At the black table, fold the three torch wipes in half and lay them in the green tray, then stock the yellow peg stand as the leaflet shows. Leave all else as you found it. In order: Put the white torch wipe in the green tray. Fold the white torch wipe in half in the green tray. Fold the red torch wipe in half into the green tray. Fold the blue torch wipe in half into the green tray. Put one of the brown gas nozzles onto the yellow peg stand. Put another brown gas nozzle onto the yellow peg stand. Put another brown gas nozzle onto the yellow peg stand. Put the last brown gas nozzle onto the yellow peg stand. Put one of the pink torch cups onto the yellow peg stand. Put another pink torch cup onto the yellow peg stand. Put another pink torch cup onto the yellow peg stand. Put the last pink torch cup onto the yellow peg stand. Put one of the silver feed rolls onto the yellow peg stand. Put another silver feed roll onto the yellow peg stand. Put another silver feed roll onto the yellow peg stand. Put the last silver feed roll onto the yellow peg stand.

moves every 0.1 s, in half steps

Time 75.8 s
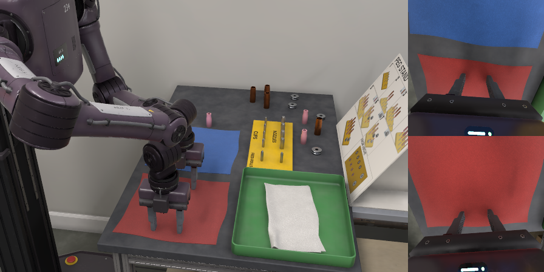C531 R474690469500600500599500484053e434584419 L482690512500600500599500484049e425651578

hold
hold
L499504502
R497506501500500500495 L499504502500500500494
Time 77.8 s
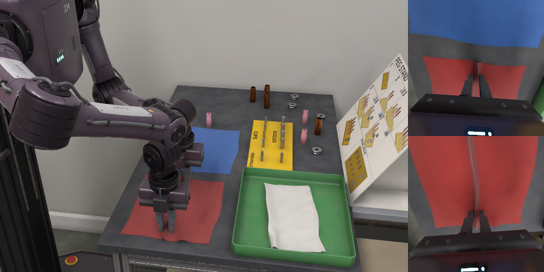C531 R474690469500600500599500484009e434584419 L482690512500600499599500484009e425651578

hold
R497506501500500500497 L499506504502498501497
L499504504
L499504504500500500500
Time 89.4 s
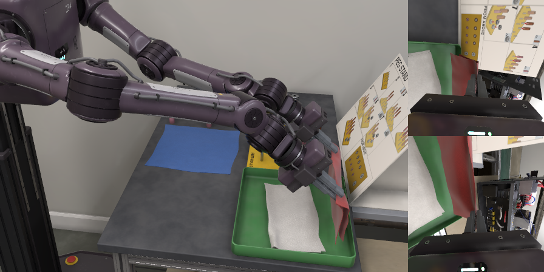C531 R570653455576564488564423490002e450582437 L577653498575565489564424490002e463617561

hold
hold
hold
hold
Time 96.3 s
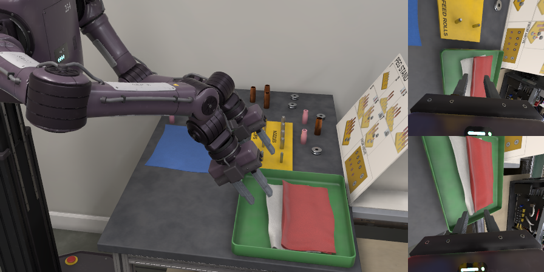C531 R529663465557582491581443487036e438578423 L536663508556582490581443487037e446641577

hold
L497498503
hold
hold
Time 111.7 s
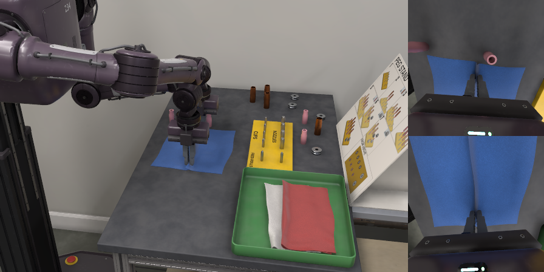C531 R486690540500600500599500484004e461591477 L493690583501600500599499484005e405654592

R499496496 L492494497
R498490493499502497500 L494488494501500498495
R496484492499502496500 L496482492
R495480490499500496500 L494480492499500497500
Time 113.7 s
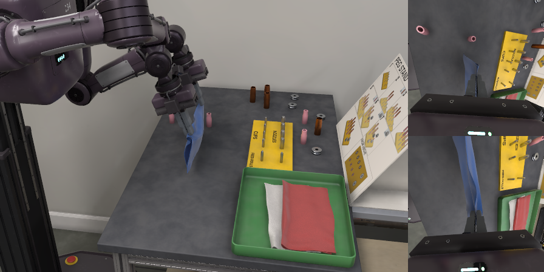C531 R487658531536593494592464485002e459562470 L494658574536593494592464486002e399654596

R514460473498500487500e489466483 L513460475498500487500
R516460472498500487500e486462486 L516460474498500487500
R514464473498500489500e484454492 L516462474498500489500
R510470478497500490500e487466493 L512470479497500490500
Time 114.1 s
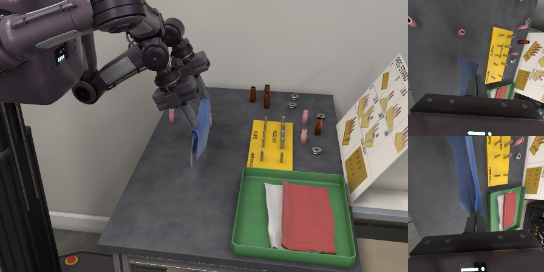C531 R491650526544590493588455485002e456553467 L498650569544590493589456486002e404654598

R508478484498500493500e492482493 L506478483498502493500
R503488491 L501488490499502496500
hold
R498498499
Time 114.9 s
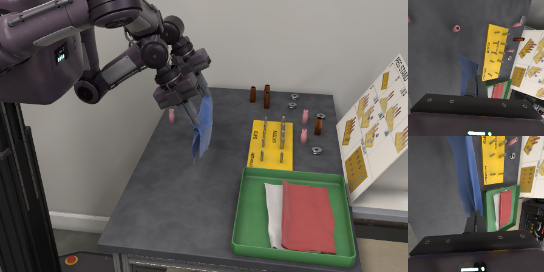C531 R492648524546588493587453486002e455550466 L499648567546588492587453486002e406654598

R509492467499500496500 L511492470501500496500
R516488455500500494500 L518490455499500496500
R521488446498500493500 L522486444498500493500
R526488439498500493500 L526484439498500493500
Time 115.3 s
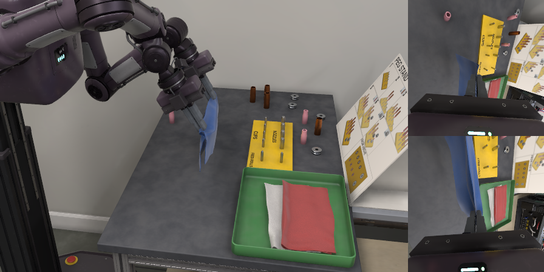C531 R496646514550586492585449486002e453549458 L504646557549587492586450486002e414653601

R528488440498500493500 L528486440498500493500
R530488439498500493500e477494451 L530488440498500493500
R531488441500500494500e477496456 L531490441498500493500
R533490444500500494500 L533490442498500493500
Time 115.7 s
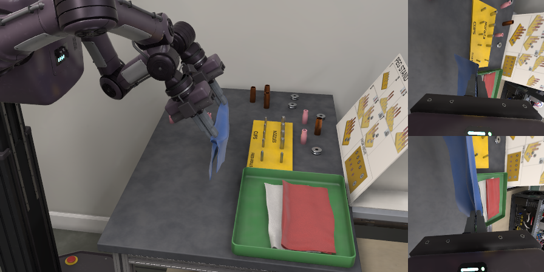C531 R504644500554584491583446486002e448548447 L511644544553584492583446487002e427650599

R534492446498500493500 L535492444498502493500
R536494447499500491500 L536494447499502491500
R537494449499500491500 L535494449499500491500
R538494452498500493500 L538494452498500493500
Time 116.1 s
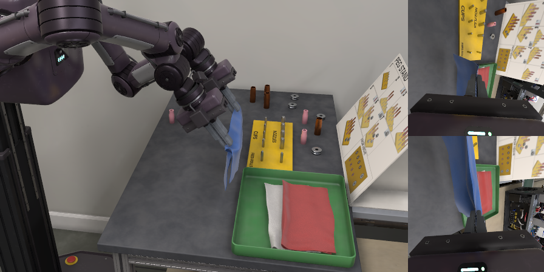C531 R512643489558581491580441487002e443549438 L519643532558581492580441487002e437646596

R540496453498500493500e486506478 L539496455498500493500
R541498455498500493500e490506481 L539498455498500493500
R543498458498500493500e492516480 L543500456498500493500
R543500458500500494500e493532472 L543500458498502493500
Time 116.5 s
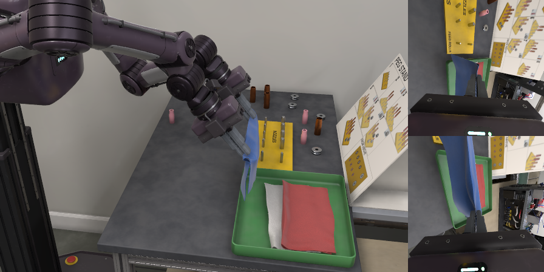C531 R522643479562578490577437488002e441551433 L529643522562578491577438488002e445643590

R544504458500500494500e497534478 L544502458498502493500
R547504457498500493500 L546504459498500495500
R548504460498500493500 L548506460498500495500
R551504465498500493500e504536489 L549506462498500493500
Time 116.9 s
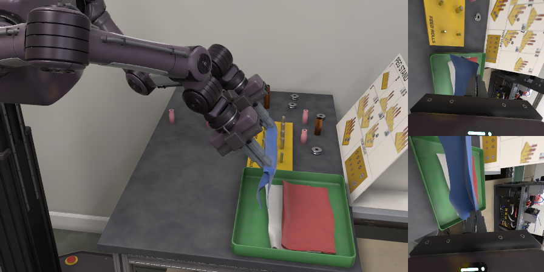C531 R533644469565575489574434488002e440557429 L540644512565576490575435488002e451638583

R551508465500500494500 L551508465498500493500
R553510464500500494500 L553510466498500493500
R553510466498500493500 L553510466498500493500
R551510471498500493500 L551510471498500493500
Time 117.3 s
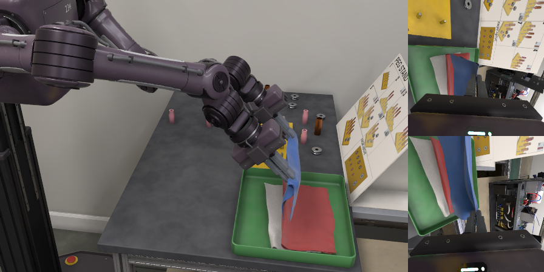C531 R545647461568572489571431488002e441563429 L552647504568573490572431489002e456633576

R545510476 L544510477
R534508482499500496500 L536508483499502496500
R522502491 L523504489
R510500497e512500515 L510500497499500497500
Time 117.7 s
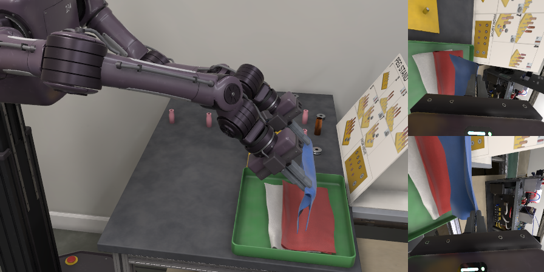C531 R553649457570571489570429488002e444566431 L560649500570571489570430488002e458628570

Re509498512
hold
hold
L497498503
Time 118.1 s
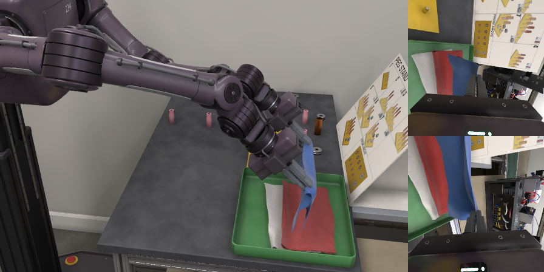C531 R553649457570570489570429489002e444565431 L560649500570571489570429489002e458628570

hold
R496498505
hold
hold
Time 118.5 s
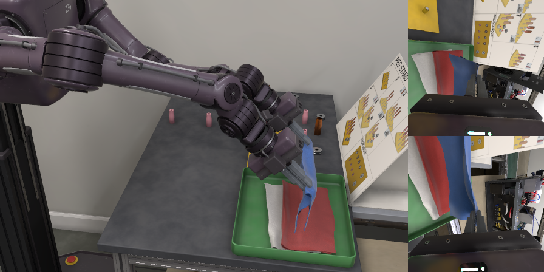C531 R553649458570570489570429488002e444566431 L560649500570571489570429489002e458628570

hold
hold
hold
hold
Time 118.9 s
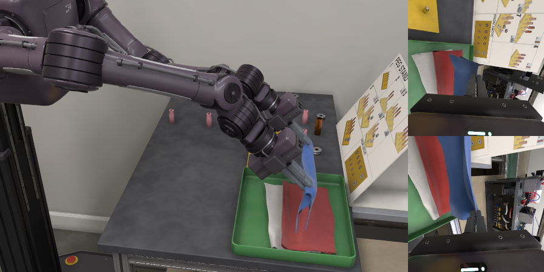C531 R553649458570571489570429488002e444565431 L560649500570571489570429489002e458628570

hold
hold
hold
hold
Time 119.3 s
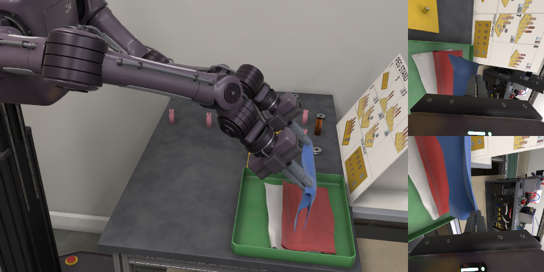C531 R553649458570570489570429488002e444565431 L560649500570571489570429489002e458628570

hold
hold
hold
hold
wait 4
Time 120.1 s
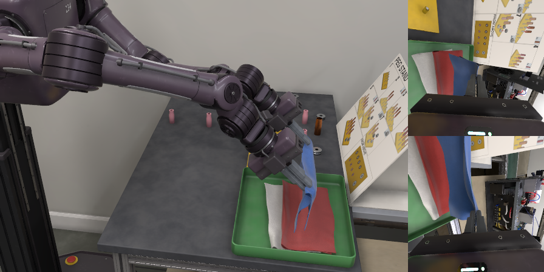C531 R553649458570570489570429488002e444565431 L560649500570571489570429489002e458628570

R501502503 L501502503
R506508502 L504508501
R508512503 L506512502e506490496
R506514502e510524508 L507516505e505492498
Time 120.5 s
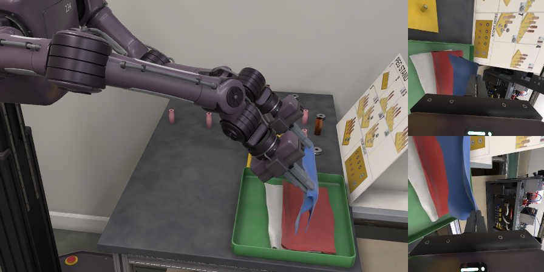C531 R554651458570571489570429488002e445567432 L561651500570571489570429489002e459627570

R504516501e509530505 L504518506e504496495
R502518501e509528505 L501518503
R501516503e510522508 L501516503
R499514502 L499514504
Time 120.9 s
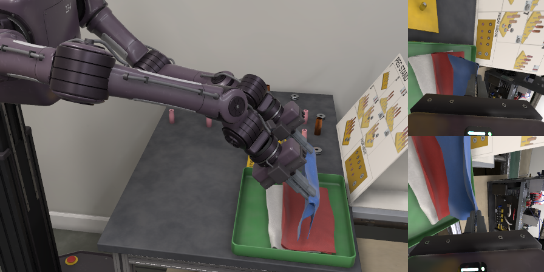C531 R555656457570571489570429488002e446571432 L562656500570571489570429489002e459628570

R497512503 L496514505
R492512504499500502500 L494512504499500502500
R488510504 L488510504
R482508504499500502500 L480508503499500502500
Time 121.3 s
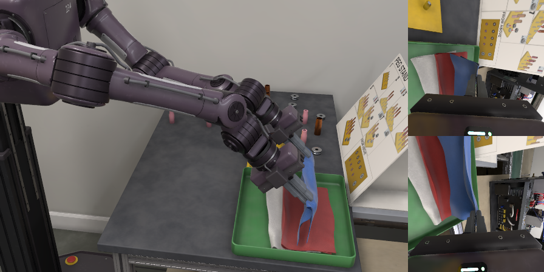C531 R554659458569571489570430489002e446573433 L561659501569571489571430489002e458629570

R475508506499500502500 L475508506
R473506505 L474508508501500503500
R473508505501500503500 L474510508
R475510506 L474510508499500502500
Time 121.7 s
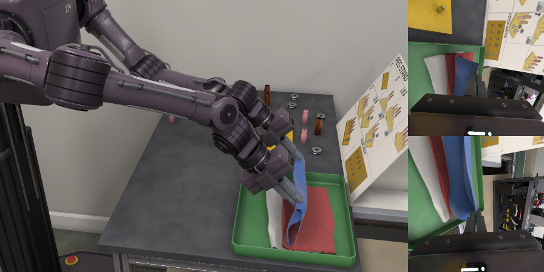C531 R548661459568573489572431488002e445573430 L555661502568573489572431488002e455632572

R476512507499500504500 L476510507499500502500
R479512505499500504500 L479512505501500503500
R479514505501500503500 L481514506501500503500
R479516505501500503500 L480516508501500504500
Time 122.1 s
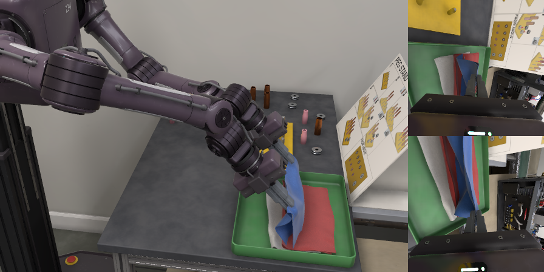C531 R544664459566574489573433488002e444574429 L551664502566574490573433488002e453635574

R479516505 L479516505
R482516504499500502500 L480516503499500502500
R482518504501500503500 L481518506501500503500
R481518506501500504500e504504506 L481516506501500503500
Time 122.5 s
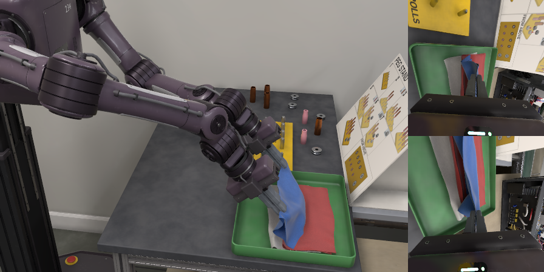C531 R540668460565576490575435488002e443575428 L547668503564576490575435488002e451637575

R479518505e504502506 L482518504499500502500
R481516506499500502500 L482518504499500502500
R482516504499500502500 L481518506501500503500
R482516504501500503500 L481516506501500504500
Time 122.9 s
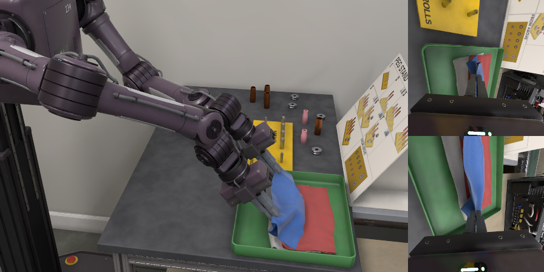C531 R536672461563577490576436488002e443576428 L543673504563577490576436488002e449639577

R482518504501500503500 L481518506
R482518504501500503500 L482518504499500502500
R481518506501500504500 L483518505501500503500
R481518506e500518500 L483520507501500503500e497502503
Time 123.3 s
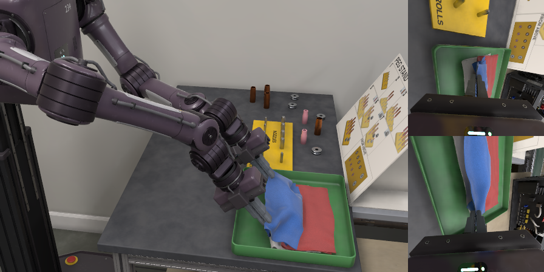C531 R532677461561579490578438487002e442578427 L540677504561579490578438487002e447641578

R483516505499500502500e499522497 L483518507501500503500e496502505
R484516503499500502500e497522497 L483516505499500502500e496502501
R488512504 L487512502499500502500e496502499
R490508503 L490508503499500502500
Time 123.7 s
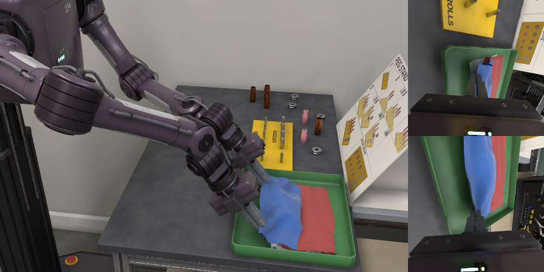C531 R530681462560579490578439487002e441581426 L537681505560580490579439487002e445641579

R495502502499500502500
R497500503 L497500503
R499498504500500500500
R497498501
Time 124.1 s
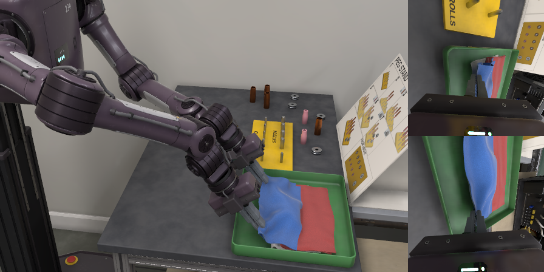C531 R530681462559580490579440487002e441582426 L536681505559580490579440487002e445642579

hold
hold
L499498504
L498498506
